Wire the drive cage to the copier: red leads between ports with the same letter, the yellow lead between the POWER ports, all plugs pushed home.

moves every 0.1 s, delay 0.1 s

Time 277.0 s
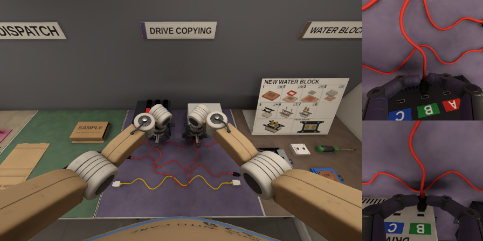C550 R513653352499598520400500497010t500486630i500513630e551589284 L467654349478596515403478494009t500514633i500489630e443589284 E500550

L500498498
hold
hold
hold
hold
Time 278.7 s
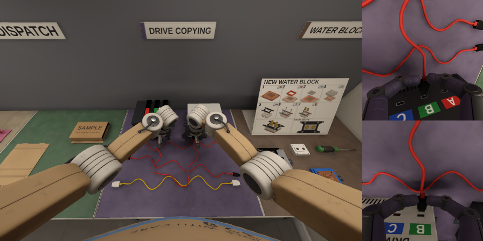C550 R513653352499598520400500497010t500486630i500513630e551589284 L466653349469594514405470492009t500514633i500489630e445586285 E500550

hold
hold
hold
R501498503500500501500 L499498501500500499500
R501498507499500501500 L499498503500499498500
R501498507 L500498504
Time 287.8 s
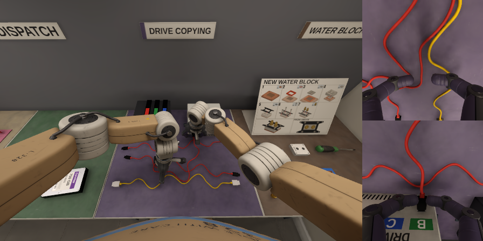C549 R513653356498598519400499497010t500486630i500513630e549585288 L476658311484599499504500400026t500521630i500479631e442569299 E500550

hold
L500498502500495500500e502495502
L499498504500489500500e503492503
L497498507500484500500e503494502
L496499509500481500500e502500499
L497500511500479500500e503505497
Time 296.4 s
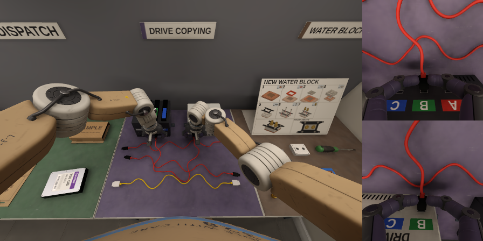C550 R513653356498598519400499497010t500486630i500513630e550585288 L466654353502598520400503498011t500515629i500488630e434555305 E500550

L500498502
hold
L500498502
Lt500486491i500522484
Lt500484489i500525480
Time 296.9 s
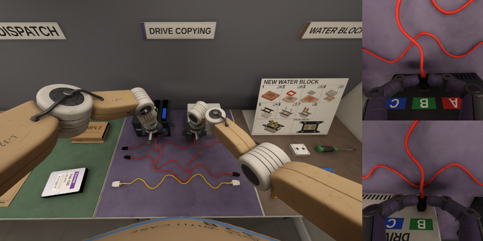C549 R513653356498598519400499497010t500486630i500513630e550585288 L466654355503598520400503498011t500515630i500488630e435555305 E500550

Lt500481487i500528477
Lt500479485i500531473
Lt500477483i500533470
Lt500476481i500534467
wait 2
R501497502 L500498501
hold
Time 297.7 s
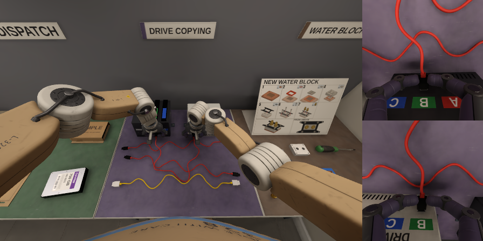C549 R513653356498598519400499497010t500486630i500513630e550585288 L466654355502598520400503498010t500514630i500488630e436555305 E500550

R500497503e500492507 L500498502
R500497504e500491508 L500499503
R500497505e499491506
R501497505e498492505 L500498503
R501497506 L500498504
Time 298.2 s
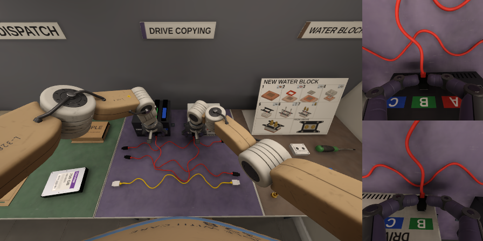C549 R513653357498598519400499497010t500486630i500513630e549583290 L466654356503598520400503498010t500514630i500488630e437555305 E500550

R500497507 L500498505
R500497506 L500498505
R500497504 L500498505
R501498505 L500498507
R501498506
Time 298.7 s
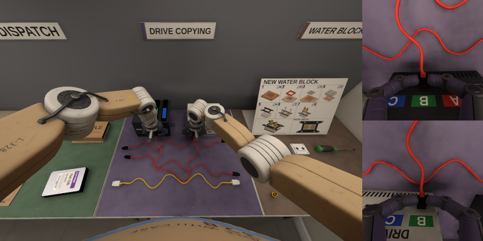C549 R513653359498598519400499497010t500486630i500512630e548580292 L466654357502598519400503498010t500514629i500488630e439556305 E500550

L500498508
hold
hold
R500498503 L499498503
R500498501t500518488i500471474 L499498500t500481487i500529478
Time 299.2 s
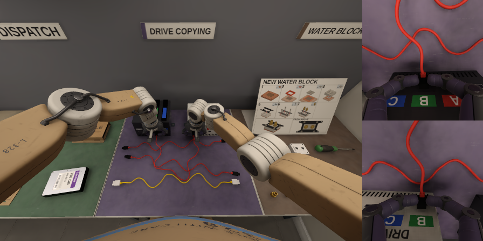C549 R513653359498598519400499497010t500486630i500513630e548579294 L466654358502598519400503498010t500514629i500488630e440557306 E500550

R501498500t500507497i500488493 L499497499t500493496i500512494
R502497500t500499500i500501500 Lt500501500i500499500
Rt500497500i500503500 L499497499t500503500i500497500
R501497500t500496500i500503500 L499496499t500505500i500496500
R501494499i500502500 L499494498
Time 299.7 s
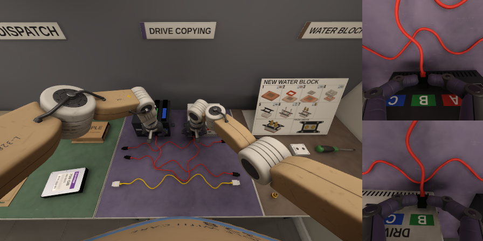C550 R513653358498598520400499497014t500484630i500514630e549582291 L466654356503598520400503498014t500516630i500486631e437555305 E500550

R501490497500501501500t500495500i500506500 L499490497t500505500i500494500
R503488493500505501500t500492500i500509501 L498489495500496501500t500503500
R506489488500509500500 L496490494500492501500
R511488482500514500500t500496500 L493489491500487501500
R517488476499518500500t500499500 L490488489500484501500
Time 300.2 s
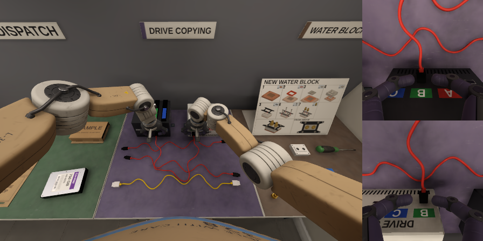C550 R514649356499598520400498504031t500475630i500523631e551585287 L465650355501598520400502493026t500522630i500479631e434553305 E500550

R522489469499522500500 L485488485501481501500
R525492464499525500500i500501500 L482490481501479501500
R526496461499527500500 L481494479500476501500
R527499461499528500500 L481498478500475501500
R528502462498529500500 L481502479500474501500
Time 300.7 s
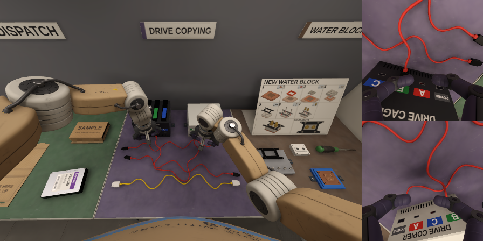C550 R525645340505598518409497542034t500474630i500525631e557599273 L457646348492598520409501459027t500522630i500479631e425551306 E500550

R528504462498530500500 L480504479500473501500
R527505462498531500500 L481506479500473501500
R526506462499530500500 L482507480501474502500e496505498
R527508462499529500500 L481510481501475502500e500501500
R527510463498527500500 L482510483500476501500e499499500
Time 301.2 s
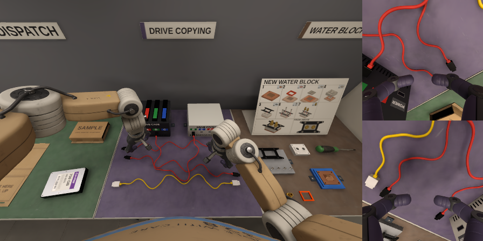C550 R540647321511599511444497583034t500474630i500525631e566607257 L447649337482597515438500422027t500522630i500479631e419555304 E500550

R526511465498525500500 L482511485500477501500e496504498
R524512467499524500500 L482512486500478501500e495509497
R520513472499522500500 L483511489500481501500
R515511479499518500500 L487508493500484501500
R511511485499512500500 L490507495500489500500
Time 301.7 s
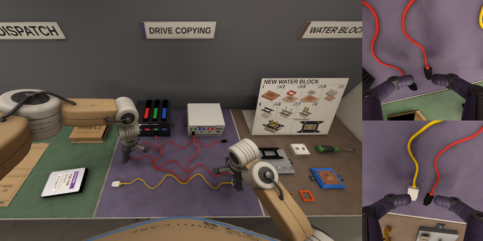C550 R553654304514599503486499599034t500474630i500525631e576609243 L437655330476597507474500404027t500522630i500479631e417557304 E500550

R507509491500506500500 L493505498501494500500
R503504495500502499500
hold
R500499499500500500500
hold
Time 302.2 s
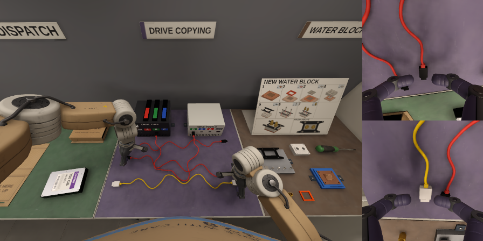C550 R556658300515599501498499600034t500474630i500525631e578609239 L434658329475597504485500401027t500522630i500479631e416559303 E500550

hold
hold
hold
R499499500
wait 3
R499504498500501500500
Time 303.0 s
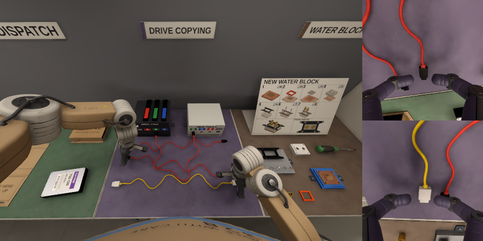C550 R556658300514599501498499600034t500474630i500525631e578609239 L434658329475597504484500401027t500522630i500479631e416559303 E500550

R499509498
R499510498
R499506498
R500502496
R500500493
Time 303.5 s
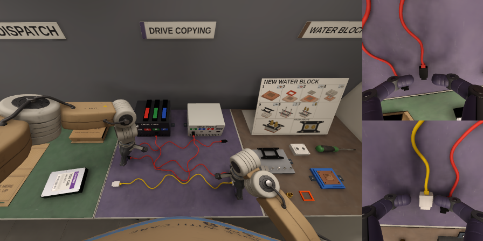C550 R555662300514599500499500600034t500474630i500525631e578609239 L434658329475597504484500401027t500522630i500479631e416559303 E500550

R500499491
R500499492
R500501495
R500503498t500505500i500495500
R500502501t500507497i500489495
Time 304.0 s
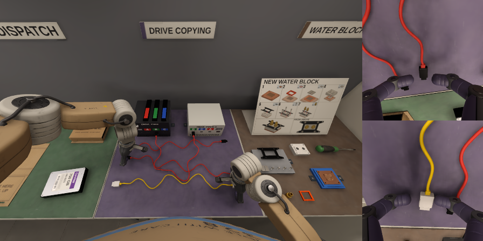C549 R555662297514599501499499600034t500474630i500525631e580609236 L434658329475597504484500401027t500522630i500479631e416559303 E500550

R500499503t500516492i500476487
Rt500523486i500467476
Ri500473481
R500498494t500518490i500476486
R500498489t500514492i500480489
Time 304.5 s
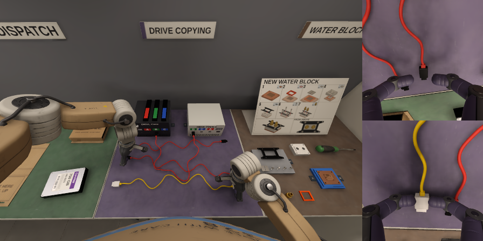C550 R555663298514599501499500600017t500482628i500516627e579609237 L434658329475597504484500401027t500522630i500479631e416559303 E500550

R500499487t500510494i500484492
R500498488t500506497i500490495
R500493492t500502498i500495498
R500487498t500500499i500499500
R502486508500502499500t500501500
